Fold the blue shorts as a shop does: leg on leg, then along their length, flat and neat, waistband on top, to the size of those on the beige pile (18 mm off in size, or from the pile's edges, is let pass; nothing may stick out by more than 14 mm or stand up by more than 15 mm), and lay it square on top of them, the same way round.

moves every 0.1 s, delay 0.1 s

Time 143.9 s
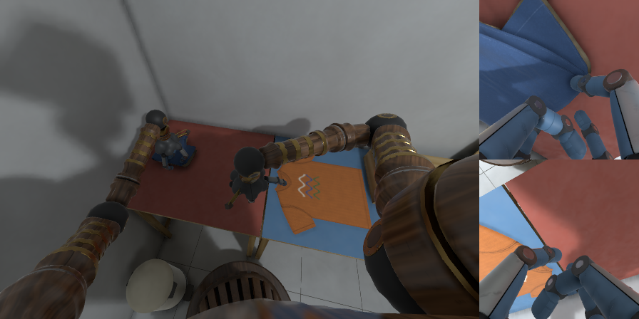C554 R509673337504598521485480597018t500492677i474500613m500530679r359500660e607604347 L414709401500600500598500479054t500537679i474500613m500463678r450500679e401645297

L500490500
L500485500
L500483501
L498485507502500500500
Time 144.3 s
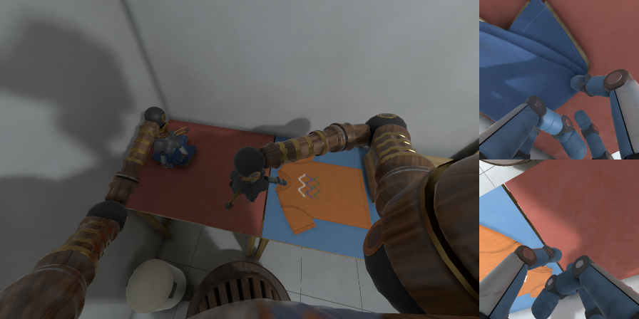C555 R510673336504598521485480597018t500492677i474500613m500530679r359500660e607604347 L415705401500600500598500479054t500537679i474500613m500463679r450500679e401644297

L496488514503500499500
L496490517503500499500
L496490518504500499500
L496490517504500499500
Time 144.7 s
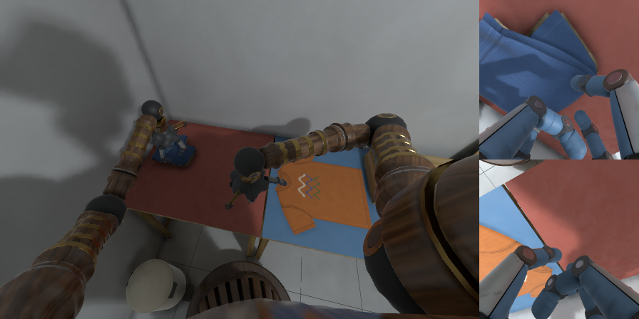C555 R510673336504598521485480597018t500492677i474500613m500530679r359500660e607604347 L413700408501600504598500479054t500537679i474500613m500463679r450500679e400641301

L496490516504500499500e497488510
L498493509
L499497502
hold
